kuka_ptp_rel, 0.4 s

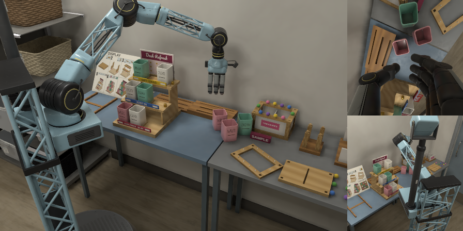R joints -28 57 -58 82 49 69 96, 826 -72 259, -1 0 -100, -68 -73 0, 25, tips 0 -25 176, 30 23 178, 0 23 178, -30 23 178. Torso joints 599. Base. Camera -137 -1249 1020, 43 74 -52, 85 -52 -3

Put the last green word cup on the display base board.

PTP_REL {A1 10.22, A2 6.21, A3 3.33, A4 -11.54, A5 0.70, A6 1.71, A7 -5.24}
GRIP(24.3)
SET_torso({t1 -1.1})
